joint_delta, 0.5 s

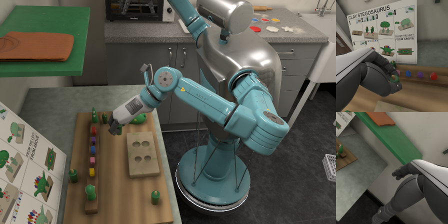R joints 154 36 -79 98 -79 106 -116, 461 -155 347, 0 0 -100, 100 0 0, 96, tips 15 -12 123, 21 106 124, 4 106 125. L joints 140 66 -104 111 76 -72 88, 596 303 163, 21 -36 -91, -85 -52 1, 13, tips 15 -30 124, 22 -58 125, 4 -58 125. Torso joints 152. Base. Camera 643 907 720, -24 -73 -63, -97 25 8

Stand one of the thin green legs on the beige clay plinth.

L446657504544596609201487t501490497i499506498m500504499 B500500500
